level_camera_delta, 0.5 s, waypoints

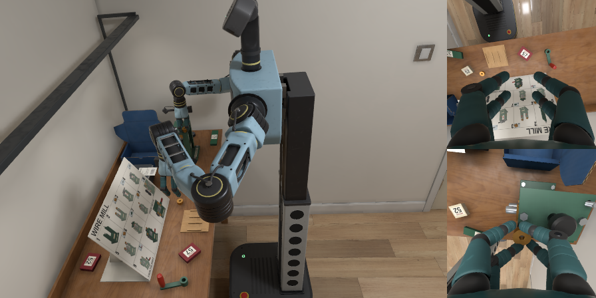R -273 894 1408, 0 100 0, -5 0 100, 3, tips 19 -15 131, 19 4 127, -19 16 131, -19 -4 127. L -227 756 825, 1 100 0, -19 0 -98, 37, tips 19 27 131, 19 -26 131, -19 -26 131, -19 26 131. Base. Camera 1897, -5 59 80, 100 8 0

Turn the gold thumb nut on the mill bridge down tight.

R501497497500520500522t500500500i500522505m500501500r500487504 L502500498500500500501i500500500m500500500r500499500 B500500500
